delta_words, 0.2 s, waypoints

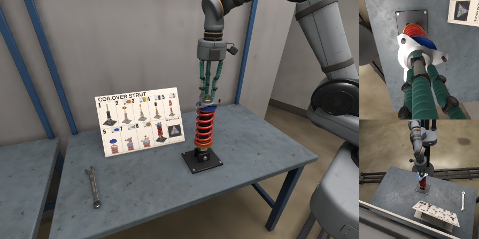R 111 293 683, -1 100 1, -87 -1 49, 28. Base. Camera 646, 0 52 86, 100 0 0

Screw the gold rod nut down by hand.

R right 0 tipaway 0 close 13 B500500500
